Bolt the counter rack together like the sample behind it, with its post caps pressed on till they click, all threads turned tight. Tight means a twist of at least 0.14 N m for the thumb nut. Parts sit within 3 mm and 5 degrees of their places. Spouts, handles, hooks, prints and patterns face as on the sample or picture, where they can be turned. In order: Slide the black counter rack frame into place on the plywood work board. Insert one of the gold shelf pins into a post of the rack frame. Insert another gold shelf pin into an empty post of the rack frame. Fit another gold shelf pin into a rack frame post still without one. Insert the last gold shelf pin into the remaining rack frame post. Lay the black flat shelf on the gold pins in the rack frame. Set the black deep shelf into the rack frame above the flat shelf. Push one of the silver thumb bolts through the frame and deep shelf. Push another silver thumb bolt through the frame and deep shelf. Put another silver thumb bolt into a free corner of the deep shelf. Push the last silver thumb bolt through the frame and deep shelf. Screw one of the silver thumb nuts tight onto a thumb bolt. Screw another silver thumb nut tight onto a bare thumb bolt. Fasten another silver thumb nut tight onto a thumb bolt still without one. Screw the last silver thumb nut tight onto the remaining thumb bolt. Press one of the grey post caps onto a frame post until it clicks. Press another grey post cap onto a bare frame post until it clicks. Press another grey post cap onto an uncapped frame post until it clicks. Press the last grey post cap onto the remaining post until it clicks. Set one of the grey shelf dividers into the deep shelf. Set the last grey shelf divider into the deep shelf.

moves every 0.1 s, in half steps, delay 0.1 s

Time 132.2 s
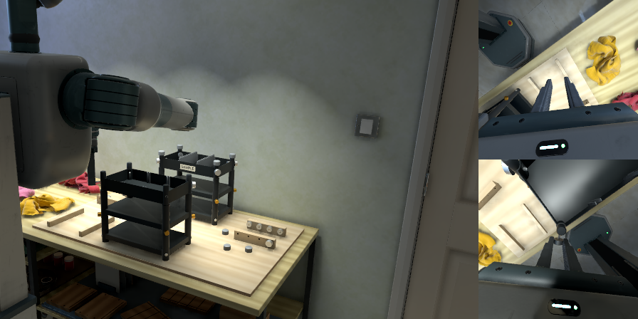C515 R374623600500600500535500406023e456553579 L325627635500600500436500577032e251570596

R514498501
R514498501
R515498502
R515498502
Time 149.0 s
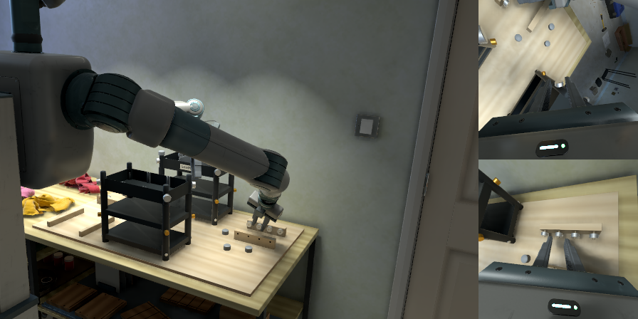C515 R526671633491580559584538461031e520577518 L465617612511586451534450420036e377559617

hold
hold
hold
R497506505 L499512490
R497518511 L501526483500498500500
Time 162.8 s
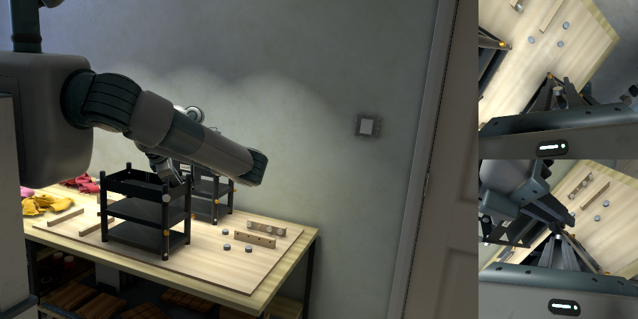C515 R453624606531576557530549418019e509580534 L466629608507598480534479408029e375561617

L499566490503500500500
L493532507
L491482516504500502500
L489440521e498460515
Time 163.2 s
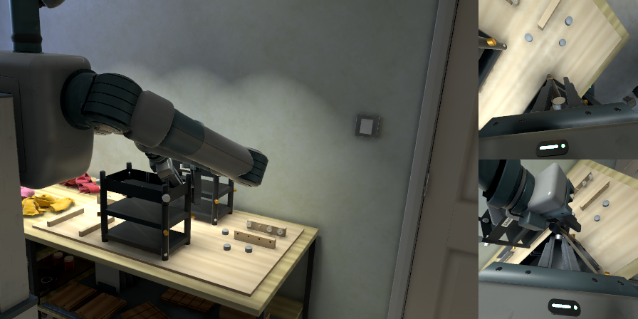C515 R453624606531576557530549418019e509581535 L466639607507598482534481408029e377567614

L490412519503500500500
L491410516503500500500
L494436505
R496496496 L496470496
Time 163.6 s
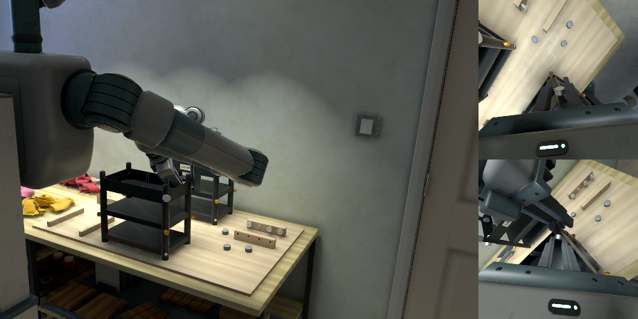C515 R453624606530576558530550419019e509580534 L465626610506598483534482408029e375560617

L499492490500500500500
hold
hold
hold
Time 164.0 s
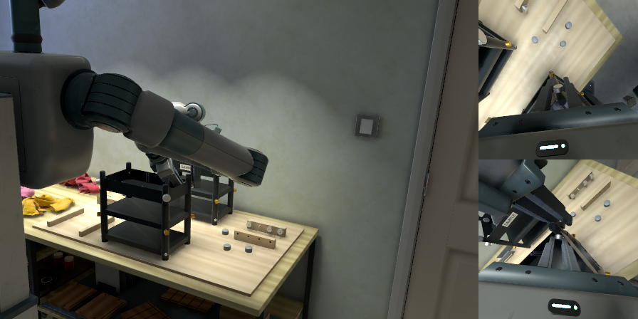C515 R453624606530576558530550419019e509581534 L465624609506598484534483408029e376558618

L496498498
hold
L496498498496500498471
L494498500476500492500
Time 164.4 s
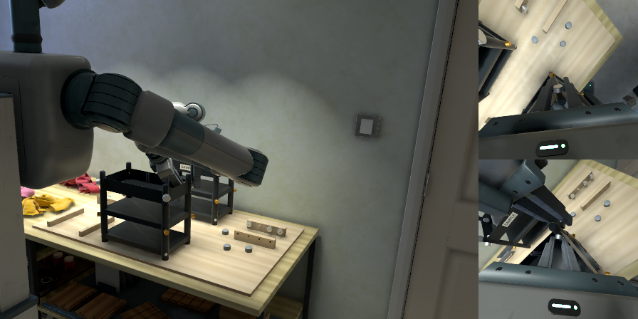C515 R453624606530576558530550419019e509581534 L465624609506598483534482408028e376558618

L495496497453500483500
L496494496426500475500
L495492494411500470500
L495492494414498470500
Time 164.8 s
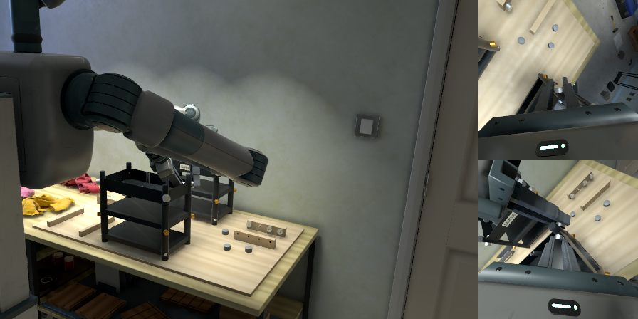C515 R453624606530576557530550419019e509581534 L465624609516588455530452417023e372564618

L495492494429498475500
L496494496456498483500
L495496497
L493496498495500497500
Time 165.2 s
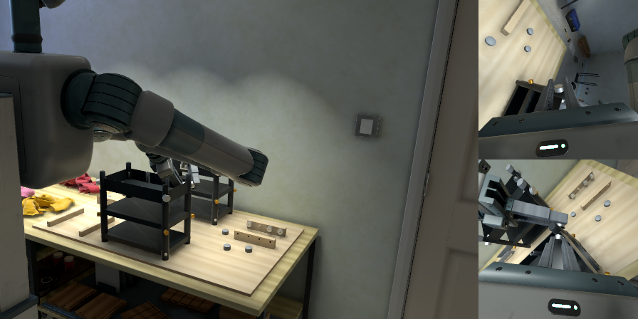C515 R452624606530576557530550419019e509580534 L466623608527561426521421443022e374572613

hold
hold
L493496498499500499500
L494496500490500498500
L493496498482500495500
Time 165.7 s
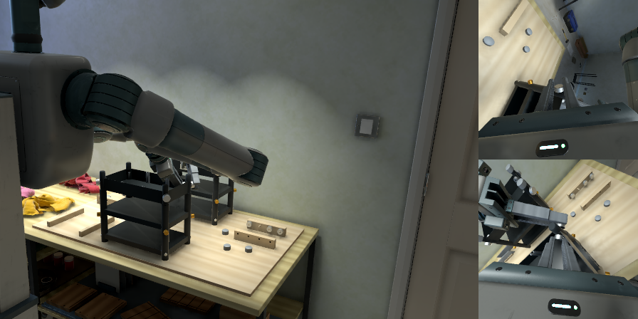C515 R452624606530576557530550419019e509580534 L466623608528561426521420443022e374573613

L493496498485500495500
hold
hold
hold
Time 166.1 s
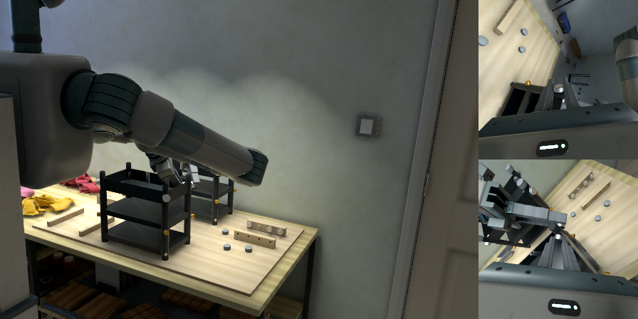C515 R452624606530576557530550419019e509580534 L466623608529554421519416449023e377573611

R499496499519500507500
R500496500538500512500e526524439
R500496500538500512500
hold
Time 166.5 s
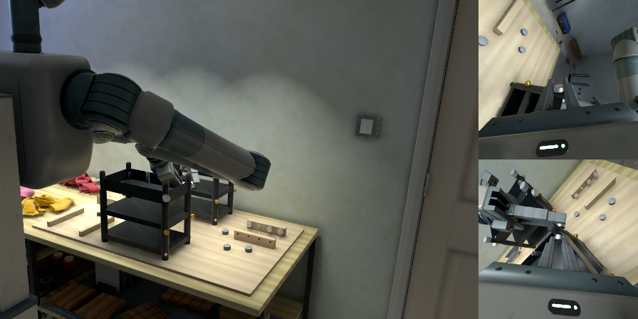C515 R452623606527571565528559424019e511582530 L466623608530554421519416449023e377573611

hold
L493498501499502499500
hold
hold
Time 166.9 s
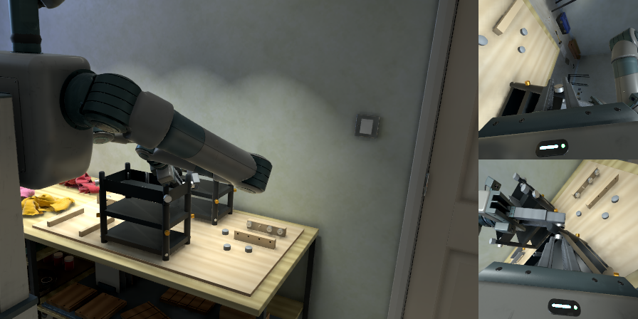C515 R452623606526569567527562426019e512583528 L466623608530553421519415450023e377573611

hold
R494496500
R489496497511498498510
R486496496511498498505
R492496497507498496500
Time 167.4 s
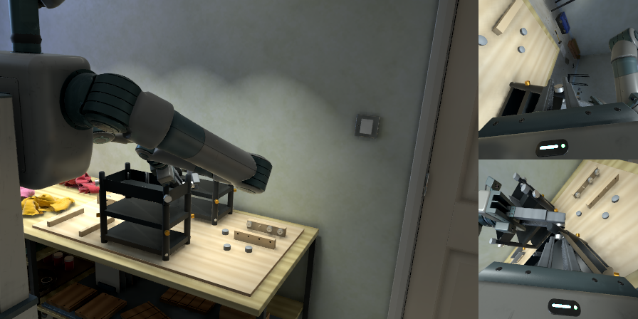C515 R451623606527569568527562426026e511584528 L466623608530553421519415451023e378573611

R496498498479498489500
R499500499446498479500e466454587
R497500497422498470500e448426625
R495500494412498468500e439390641
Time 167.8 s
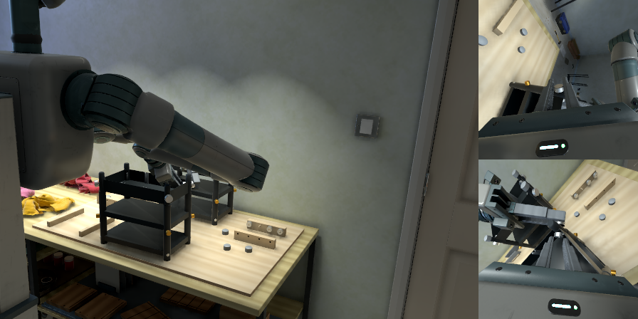C515 R451624606530574560531552421024e508582534 L466623608530553421519415451023e378573611

R496496490411500467500e431360642
R499492490415502469500e421356630
R500490492442502477500e437392589
R500494494e468430545
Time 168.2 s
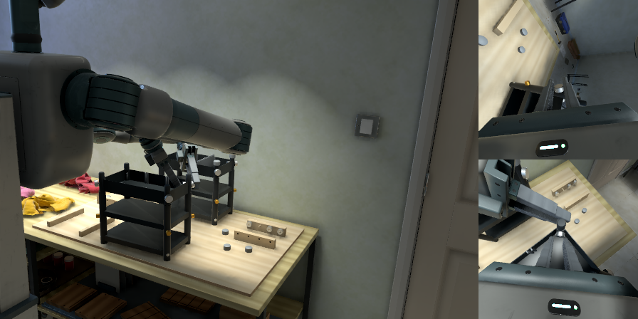C515 R451624605547586518537498407024e496561558 L466623608530553421519415451023e378573611

R504498496e492462515
R507498499499500501500e505470503
R506498500e504476502
R504498502500500500497e503476503
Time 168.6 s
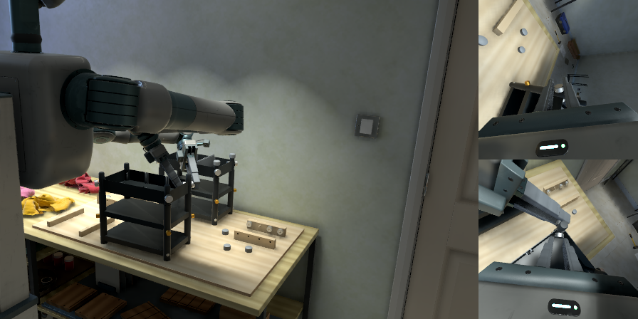C515 R452624604552585506536485408024e492551564 L466623608530553421519415451023e378573611

R503498500500500500497
hold
R500498500
hold
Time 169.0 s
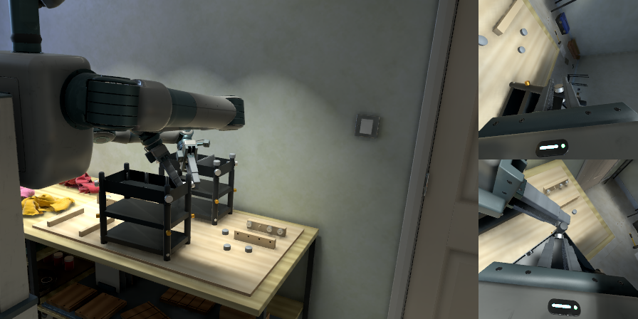C515 R453624605551586506536485408021e492547564 L466623608530553421519415451023e378573611

hold
hold
hold
hold
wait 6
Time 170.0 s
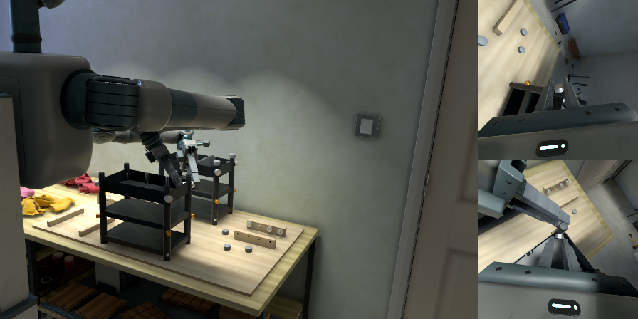C515 R453624605551586506536485408021e492547564 L466623608530553421519415451023e378573611

hold
hold
hold
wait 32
R500498500501500499490
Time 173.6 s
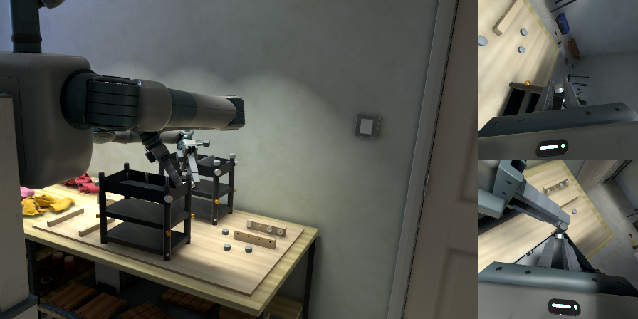C515 R453624605551586506536485408021e492547564 L466623608530553421519415451023e378573611

R500498500501500499490
R499498501501500499490
R500498500501500499490
R500498500501500499491
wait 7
R500498503521500505500e525480486
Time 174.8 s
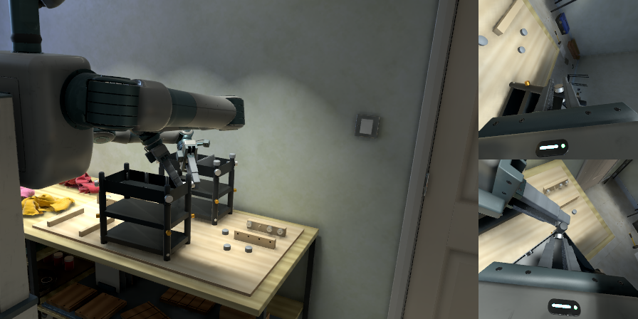C515 R453624605551586506536485408019e492547564 L466623608530553421519415451023e378573611

R498498504538500512500e543474473
R498498504536500513500
R499498501 L493498495
hold
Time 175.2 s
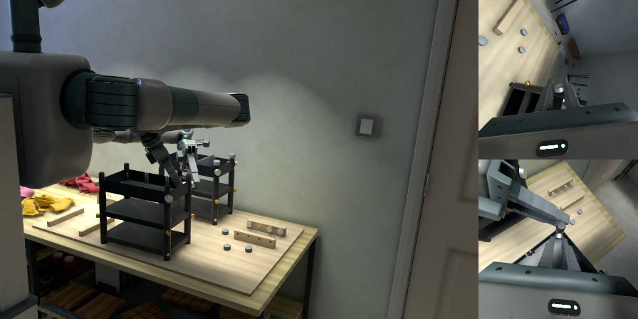C515 R453624605547587518537500407019e497544562 L466623608530553421519415451023e378573611

hold
hold
R500500503525500507500
R500500503542500514500
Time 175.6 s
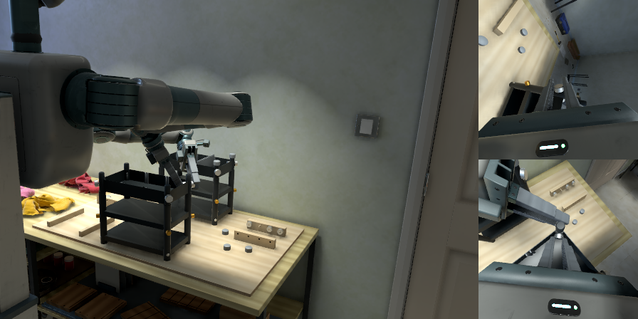C515 R452624605546587520537502407019e497544561 L466623608530553421519415451023e378573611

R500498503539500513500
R500498503522500510500
hold
hold
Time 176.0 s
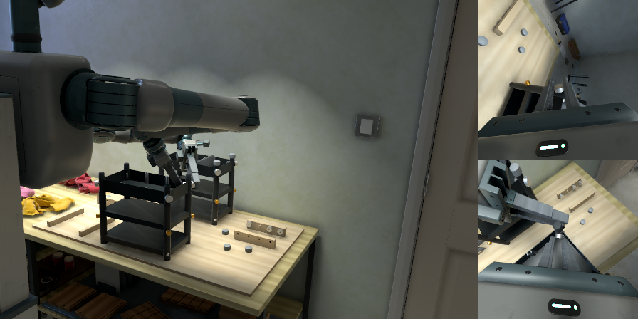C515 R452624605540585535537521409019e503546556 L466623608530553421519415451023e378573611

hold
R500500503524502508500
R498500504540502515500e539526457
R500498503540502515500
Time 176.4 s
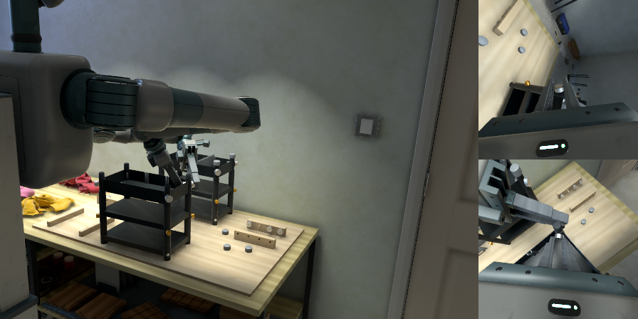C515 R452623605539584537536523410019e504547555 L466623608530553421519415451023e378573611

hold
hold
hold
hold
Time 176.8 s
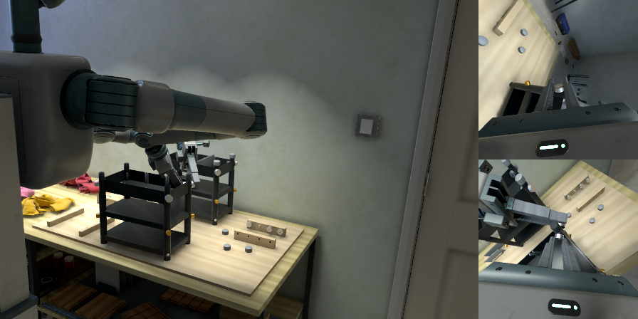C515 R452623606534580550534539414019e508550551 L466623608530553421519415451023e378573611

R496500501504498502500
R492498500504496502510
R490498498504496502505
R489498499503496500500
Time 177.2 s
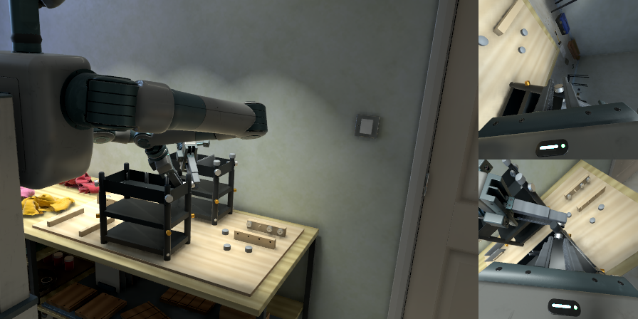C515 R452623606533579551535540415024e508550550 L466623609530553421519415451023e378573611

R493498498492498497500
R495498497482498492500
R497496497483500493500
R499498499
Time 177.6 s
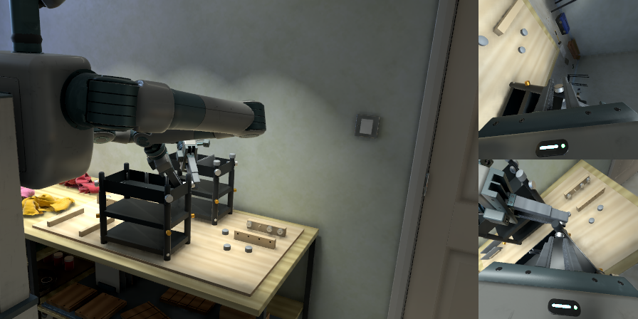C515 R451623606534581547537534414024e507549552 L466623609530553421519415451023e378573611

R501498499
R504498502
R504498502
R504498502
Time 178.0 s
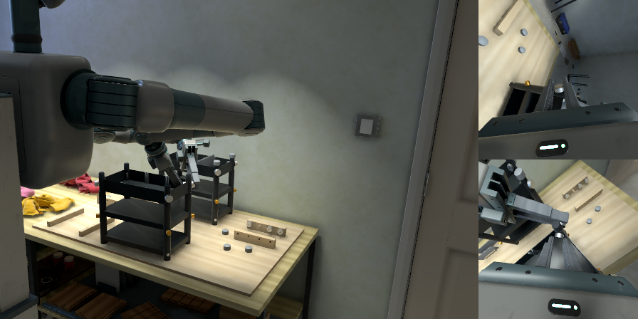C515 R452623606535582545537532413024e506548552 L466623609530553421519415451023e378573611

hold
hold
hold
R503498500499502499497
hold
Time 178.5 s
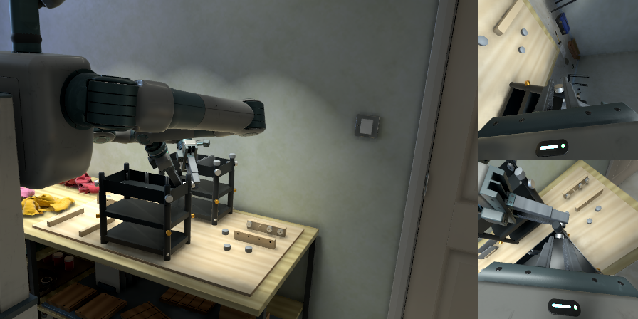C515 R452623606534582545537532413024e507548552 L466623609530553421519415451023e378573611

hold
hold
R500498500501500499479
hold
